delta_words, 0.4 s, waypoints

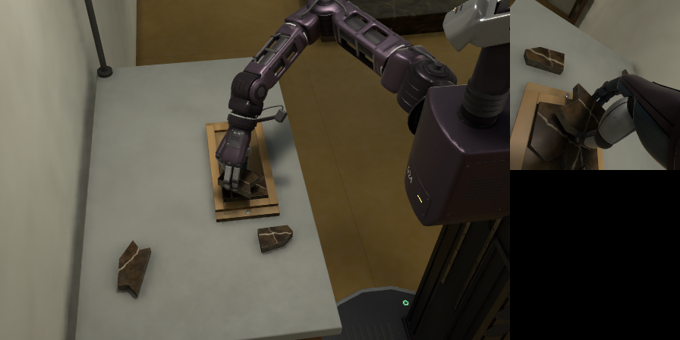R -35 959 865, 0 100 -1, -38 -1 -93, 51, tips 13 8 104, 20 73 106, 6 71 105, -8 34 48, -18 34 43. Base. Camera 1034, 0 74 68, 100 0 0

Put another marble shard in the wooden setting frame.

R left 22 up 1 away 113 tipaway 1 cw 35 close 15t501522497i499489500m500488498r500500500l500500500 B500500500
